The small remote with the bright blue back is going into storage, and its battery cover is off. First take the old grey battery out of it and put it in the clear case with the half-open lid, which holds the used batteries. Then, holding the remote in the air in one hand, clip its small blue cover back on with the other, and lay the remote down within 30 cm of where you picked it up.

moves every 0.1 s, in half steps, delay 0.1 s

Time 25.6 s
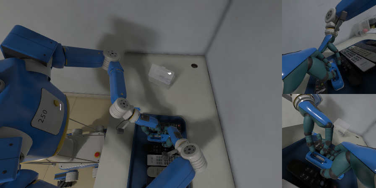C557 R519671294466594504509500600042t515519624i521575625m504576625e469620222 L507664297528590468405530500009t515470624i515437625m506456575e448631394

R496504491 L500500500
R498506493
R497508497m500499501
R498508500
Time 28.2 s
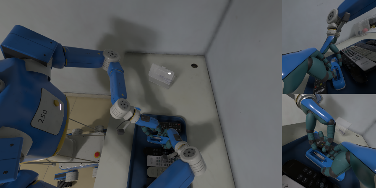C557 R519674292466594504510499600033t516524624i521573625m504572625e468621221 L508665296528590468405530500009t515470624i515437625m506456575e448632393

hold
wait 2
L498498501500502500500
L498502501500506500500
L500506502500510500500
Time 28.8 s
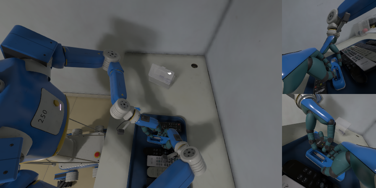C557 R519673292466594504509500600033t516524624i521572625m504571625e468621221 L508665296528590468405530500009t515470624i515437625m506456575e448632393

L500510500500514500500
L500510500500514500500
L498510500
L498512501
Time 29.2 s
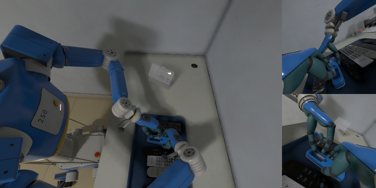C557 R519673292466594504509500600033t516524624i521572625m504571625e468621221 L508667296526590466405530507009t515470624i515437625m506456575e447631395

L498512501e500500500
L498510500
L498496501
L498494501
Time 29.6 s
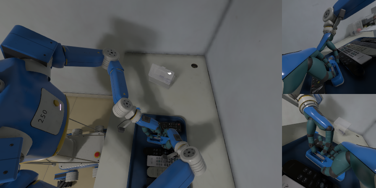C557 R519673292466594504509500600033t516524624i521572625m504571625e468621221 L507669296525590466405530509008t515469624i515437625m506456575e447631396

hold
L500498500
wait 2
L500498500
L502498500
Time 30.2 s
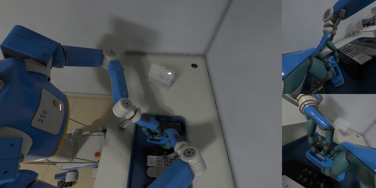C557 R519673292466594504509500600033t516524624i521572625m504571625e468621221 L507669296525590466405530509008t515469624i515437625m506456575e447631396

L504498499
L506498500
Rt502533488 L507498498
R498498501 L508496500
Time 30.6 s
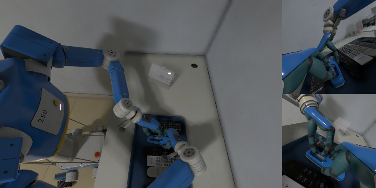C557 R519673292466594504509500600033t515524624i521572625m504571625e468621221 L508669296525590465405530509010t515471625i515437625m506456575e447631395

hold
hold
Lt500495499
hold
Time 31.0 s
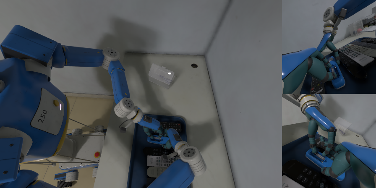C557 R519673292466594504510500600033t515524624i521572625m504571625e468621221 L509668296525591465405529509012t515474625i515437625m506456575e448631395

Lt500494499
L502500500t500493499
L504500499
Lt500492498
Lt500491498
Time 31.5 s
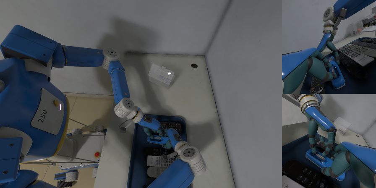C557 R519673292466594504510500600033t514524624i521572625m504571625e468621221 L509668296525591465405529509012t515474625i515437625m506456575e448631395

R498498501 L504500501t500490498
Lt500490498
Lt500489498
R496498501
L504496501t500488497
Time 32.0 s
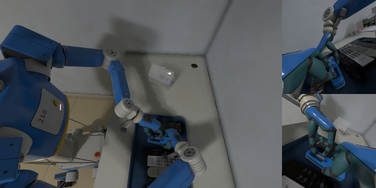C557 R519673292466594504510500600033t514524624i521572625m503571625e468621221 L510668296524591465405529509012t515473625i515437625m506456575e448630395

L504494501
L504490501t500488497
L501488502t500488497
L501486502t501487497
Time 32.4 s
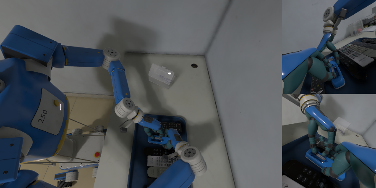C557 R520673292466594504510500600033t513524624i521572625m503571625e468621221 L510668296524591465405529509011t515472625i515437625m506456575e448630395

L501486502t501487496
L502484500
L501486502
Rt506533488i500479494 L495494503
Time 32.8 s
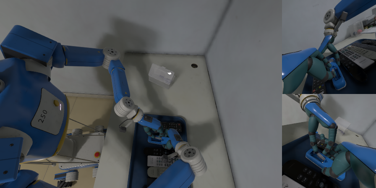C557 R520673292467594504510500599033t513524624i521572625m503571626e468621221 L509666296524591465405529509007t515469624i515437625m506456575e448629395

L488502505
L484506504t500492498
L484504504t500495499
L489494503t500498500
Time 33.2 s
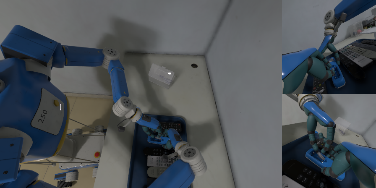C557 R519673292466594504510500600033t515524624i521572625m504571625e468621221 L507666296525591465405529509001t515463622i515437625m506456575e448630396

L495484503500502498500t500501501
Rt503526491i499484496m501489496 L498484501502508499500t500506502
Rt502523493i499486497m501490497 L498490501506518500500t500508502
L498496500510528500500
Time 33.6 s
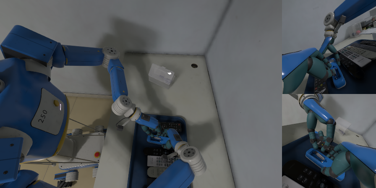C557 R519673292466594504509500600033t515524624i521572625m504571625e468621221 L507664296524591466405530512003t515464623i515437625m506456575e448629397

Rt502524493m500490497 L500496500513534499500t500504501
L500496500515538500500
L500496502515538500500t500501500
L500496502515538500500
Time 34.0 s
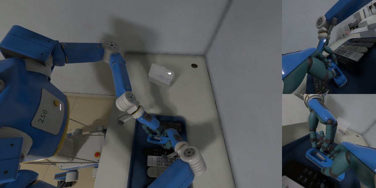C557 R519673292466594504509500600033t515524624i521572625m504571625e468621221 L507664296517594469411528535008t515470624i515437625m506456575e450622400

L500496500513538499500e520434503
L500496500515538500500
L500496500515538500500
L498496500515538500500
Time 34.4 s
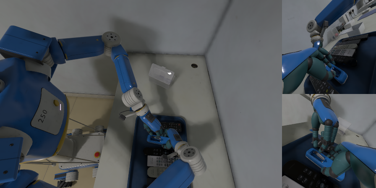C557 R519673292466594504509500600033t515524624i521572625m504571625e468621221 L507664297511596475423524559008t515470624i515437625m506456575e453610401

L500496500514538501500
L498496500514538501500
L498496500515538500500
L498496500515538500500
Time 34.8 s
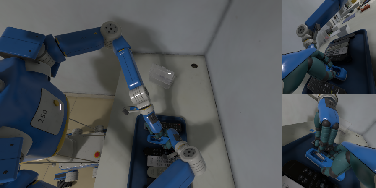C557 R519673292466594504509500600033t515524624i521572625m504571625e468621221 L506664297505598482440517578008t515470624i515437625m506456575e457596397

L500496500515538500500
L500496500513538499500
L496498499515538500500e508524485
L496498499515538500500
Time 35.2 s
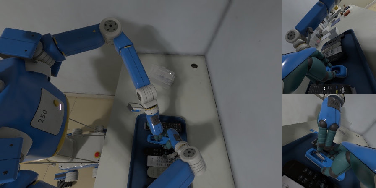C557 R519673292466594504509500600033t515524624i521572625m504571625e468621221 L507664297502599490461510592008t515470624i515437625m506456575e460588392

L494496499515538500500
L494498499515538500500
L496496499515538500500
L498496500513538499500
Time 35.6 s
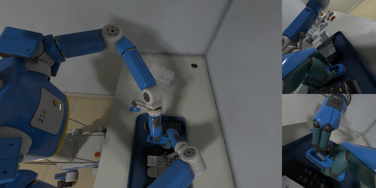C557 R519673292466594504509500600033t515524624i521572625m504571625e468621221 L506664297501600500485501599008t515470624i515437625m506456575e461593388

L498496500513540499500
L496498499515538500500e510504461
L496498499515538500500
L498496500515536500500
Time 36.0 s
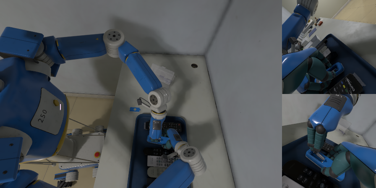C557 R519673292466594504509500600033t515524624i521572625m504571625e468621221 L506664297503600508511492599008t515470624i515437625m506456575e463596382

Rt502527492i500483496m500489496 L498498500513534499500
Rt501524493i500485496m500490496 L498504500511528499500
L496508499508520500500
Rm501490497 L498506501504510499500
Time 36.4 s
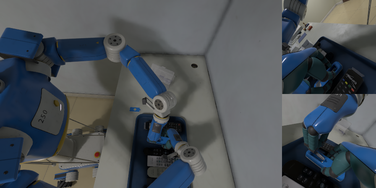C557 R519673292466594504509500600033t515523624i521572625m503571625e468621221 L506665297505599515531484594008t515470624i515437625m506456575e464596375

hold
hold
L498496501500500500500
hold
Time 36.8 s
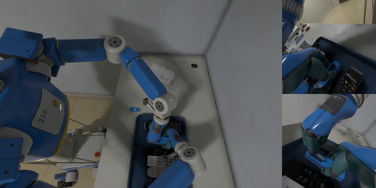C557 R519673292466594504510500600033t515523624i521572625m504571625e468621221 L506665297506599516534483593008t515470624i515437625m506456575e465597373

hold
L496508499
L495518497
L494522499
L498516500
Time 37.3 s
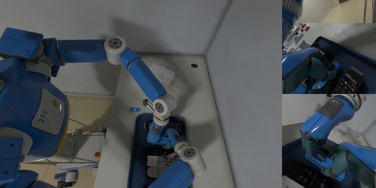C557 R519673292466594504510500600033t515523624i521572625m504571625e468621221 L506668296506599516534483593008t515470624i515437625m506456575e465598372

L500512502
L499508504
L499504506e500498498
L500500508t500497500i500502501
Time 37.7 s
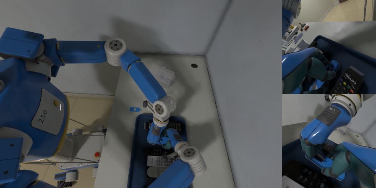C557 R519673292466594504509500600033t515523624i521572625m504571625e468621221 L506670297506599516534483593008t515470624i515437625m506456575e464600372

L500496508t500496499i500502500m500500499
L499494506t501494499i501505499m500500497
Rt503526492 Li501505498
Rt503529491i499483496m500488496 L498494501t500495499i501506498m500500497
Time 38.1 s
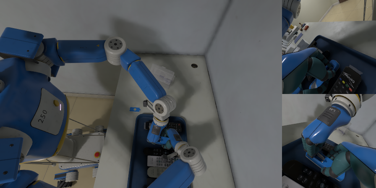C557 R519673292466594504510500600033t515523624i521572625m504571625e468621221 L506670297506599516534483593003t516465623i516439625m506456573e464599373

Rt503527491i499484496m500489496 L498494501m500500497
Rt502524493i499486497m500490497 L498494500m500500497
Lm500500497
Ri500486497 Lm500500497
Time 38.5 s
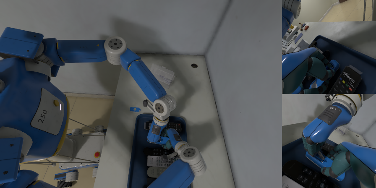C557 R519673292466594504509500600033t516523624i521572625m504571625e468621221 L506670297506599516534483593000t515464623i516441624m507456570e464599373

L498496501m500500497
Lm500500497
Lm500500497
hold
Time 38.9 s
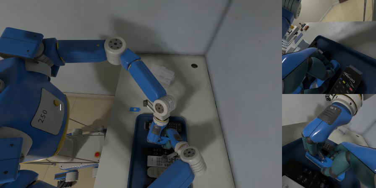C557 R519673292466594504509500600033t516523624i521572625m504571625e468621221 L506670297506599516534483593000t515464623i516441624m507456566e465598373

hold
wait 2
L498492501
L497484503t501497499
L494462509500498500500
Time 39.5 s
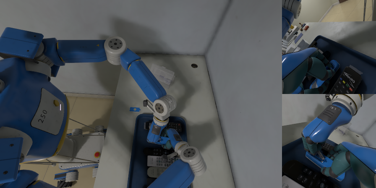C557 R519673292466594504510500600033t516523624i521572625m504571625e468621221 L506670297506599516534483593000t515464623i516441624m507456564e464598373

L491442518498494501500
L490424547495482503500
Re501500502 L494420575493470504500e478454589
L495420596492462506500e468452603
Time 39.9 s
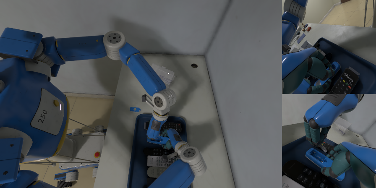C557 R519673292466594504509499600033t516523624i522572625m504571625e468621221 L505660301504599515530484594000t516463623i516441624m507456564e464594379

L496424600492460506500e461454599
L502436598492460508500e457468590
L509448595492460508500e455476580
L515462597492460508500
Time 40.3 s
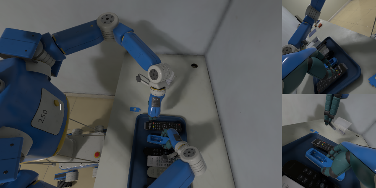C557 R519673292466594504510500600033t515523624i522572625m504571625e468621221 L504647318498599510505490599000t516463623i516441624m507456564e456584398

L517468595490460506500
L520474594490460506500
L522476594492458508500
L522474594492458508500e458488545
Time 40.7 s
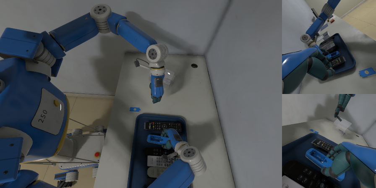C557 R519673292466594504510500600033t515523624i522572625m504571625e468621221 L507640336491600502479496598000t516463623i516441624m507456564e447583412

L520476592492460506500
L520476592492460506500
L520476594492460506500t500498500
L520474594492460506500
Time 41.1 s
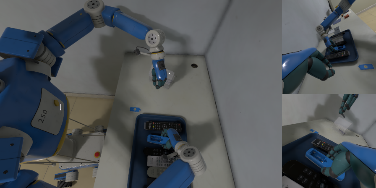C557 R519673292466594504510500600033t515523624i522572625m504571625e468621221 L512636354487599494454499589000t516463623i516441624m507456564e439581421

L520474594492460506500e465490526
L521480596492458506500t500497499e467490523
L523486597492458506500i500503500e475498518
L528494602490458506500e480506516
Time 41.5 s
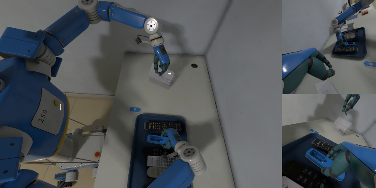C557 R519673292466594503509500600033t515523624i522572625m504571625e468621221 L516632371486598485432501573000t516464624i516441624m507456564e431579426

L530498604490460506500e485506511
L531502607492460506500t500497499i501505498
L530510602492460506500t500496499
L525530589492464506500i501504499
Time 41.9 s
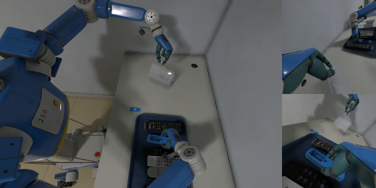C557 R519673292466594503509500600033t515523624i522572625m504571625e468621221 L522632391487596475415502552000t516463623i516441625m507456564e427580429

L519548573495468505500
L509554546497478503500
L503544528500486502500
L500524508500494500500
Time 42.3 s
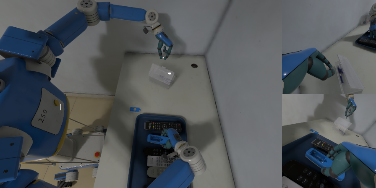C557 R519673292466594503509500600033t516523624i522572625m504571625e468621221 L526640405489594468406500533000t516463623i516441625m507456564e427585430

hold
L499496498
hold
hold
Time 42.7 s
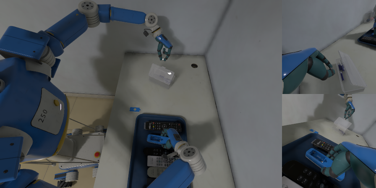C557 R519673292466594503509500600033t515523624i522572625m504571625e468621221 L526643407490594468405500530000t516463623i516441625m507456564e427586430

hold
hold
L499496496
hold
L499496496
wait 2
L494500499495496495500
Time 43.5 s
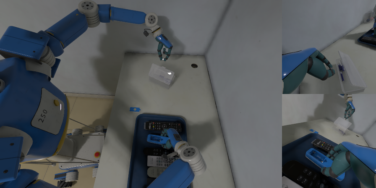C557 R519673292466594503509500600033t516523624i522572625m504571625e468621221 L526643406490594468405500530000t516463623i516441625m507456564e427586430

L487502501490492489500
L476508504485488486500
L470508505482486483500e446508528
L467510506482484481500
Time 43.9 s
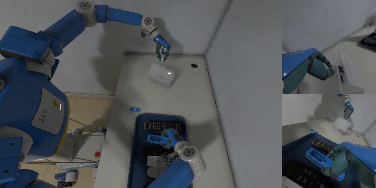C557 R519673292466594503509500600033t516523624i522572625m504571625e468621221 L524644406498592461403508525000t516463623i516441625m507456564e422587433

L467510506482482481500
L468512504482482481500
L468512504482482481500e439532522
L468510502482482481500e441542520
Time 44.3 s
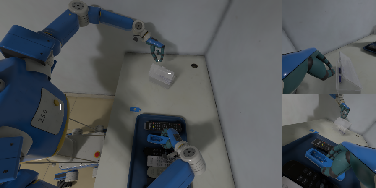C557 R519673292466594503510500600033t516523624i522572625m504571625e468621221 L519646407514586451403523512000t516463623i516441625m507456564e411589438

Re501502504 L471512501482484483500e445552515
L474516496477490486500e459566508
L480522489472494489500e467578502
L484526483469498492500e476584496
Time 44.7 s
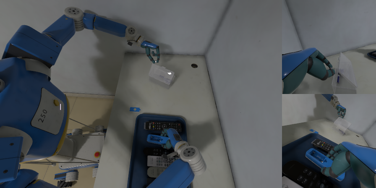C557 R519673292466594503509500600033t515523624i522572625m504571625e468621221 L515649407528577442406533499000t516463623i516441625m507456564e400598441

L485524484468498494500e480588491
L488524483468500494500e483588485
L490528483470500497500e490584481
L503528478484506506500e517554482
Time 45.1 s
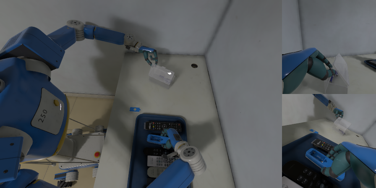C557 R519673292466594503509500600033t515523624i522572625m504571625e468621221 L512654404531562428407536491000t516463623i516441625m507456564e395613439

L518528476499514514500e546524483
L528526472510520519500e566504484
L529526474514522520500e568496482
L523520481518520517500e562490485
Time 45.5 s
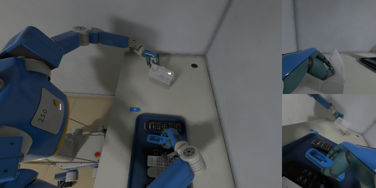C557 R519673292466594503509500600033t516523624i522572625m504571625e468621221 L515660399519563425404528499000t516463623i516441625m507456564e401620436

L518516486521520514500e555486485
L511514490520516511500
L507510489516514508500t501497499i500505498
L504506493511510505500
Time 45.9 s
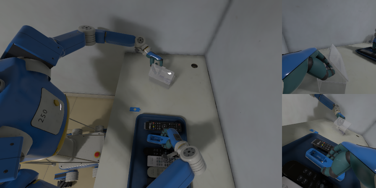C557 R519673292466594503509500600033t516523624i522572625m504571625e468621221 L518664397504573432403518514000t516463623i516441625m507456564e412618434

L503502495508506502500
L501500496506502501500
hold
L499496498502500500500
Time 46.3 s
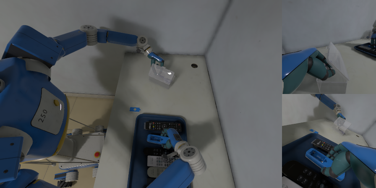C557 R519673292466594503509500600033t516523624i522572625m504571625e468621221 L519665397500576435403515518000t516464623i516442624m507456564e415617433

hold
hold
Lt500498500i500502500
Lt500499500i500501500
Lt500501500i500499500
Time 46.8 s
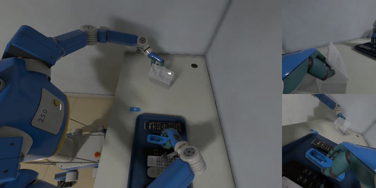C557 R519673292466594503509500600033t516523624i522572625m504571625e468621221 L519665397500577436403515518000t516464624i516442625m507456564e415617433

hold
L499490504502500500500
L503476511510502500500
L508458518519502499500
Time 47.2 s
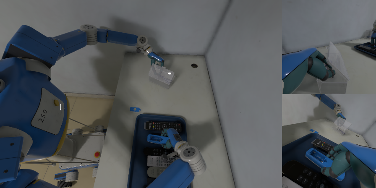C557 R519673292466594503509500600033t516523624i522572625m504571625e468621221 L519665397500577436403515518001t516465624i516441625m507456564e415617433

L511442523525504498500t500502500i500499500m500501504
L511434523527508501500t499503501i499498501m500500504
L509428521528512503500t499503501
L510426511528516503500i499498501m500500502
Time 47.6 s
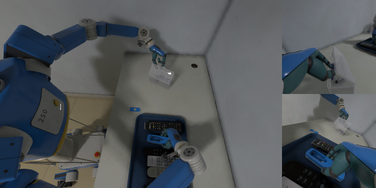C557 R519673292466594503509500600033t515523624i522572625m504571625e468621221 L521655402497586449404512524004t516467624i516439625m507456568e417609434

L505424503528520505500t500501500i500499500m500500502
L503428495526520504500t500501500e534448488
L502430490524520504500m500500502
L500446492518514502500m499500502
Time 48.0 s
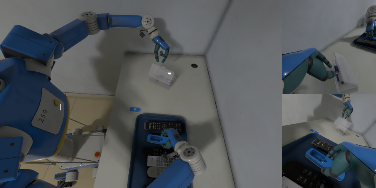C557 R519673292466594503509500600033t516523624i522572625m504571625e468621221 L522642404490593465407504537006t515468624i515438625m507456570e422599433

L500468494510508502500m499500502
Lm500500502
Lm500500502
Lm500500502
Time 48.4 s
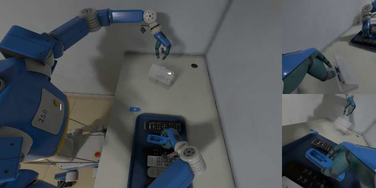C557 R519673292466594503509500600033t516523624i522572625m504571625e468621221 L522637403487595472409500542006t515469624i515438625m506457572e425594431

Lm500500502
hold
Lt500501500i500498500
Lt500510502i499487502
Lt500526502i499473502
Lt500535500i499466500
